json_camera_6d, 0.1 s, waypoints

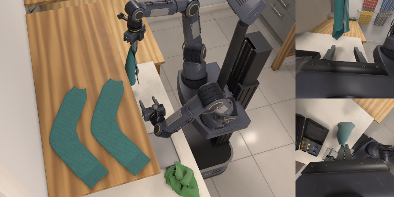R -64 -250 1487, -3 57 82, 58 -66 48, 2. L -2 12 1585, -33 -62 71, 94 -26 22, 60. Base. Camera 1466, 3 -57 -82
{"right": {"position": [-0.064, -0.250, 1.487], "rotation": [-0.813, -0.493, 0.311, 0.582, -0.656, 0.480], "gripper": 0.002}, "left": {"position": [-0.002, 0.012, 1.585], "rotation": [-0.053, -0.744, -0.666, 0.941, -0.260, 0.216], "gripper": 0.060}, "base": [0.000, 0.000, 0.000]}

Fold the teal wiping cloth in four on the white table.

{"right": {"position": [-0.064, -0.250, 1.486], "rotation": [-0.812, -0.493, 0.311, 0.582, -0.656, 0.480], "gripper": 0.000}, "left": {"position": [-0.002, 0.013, 1.585], "rotation": [-0.067, -0.749, -0.659, 0.943, -0.264, 0.205], "gripper": 0.060}, "base": [0.000, 0.000, 0.000]}
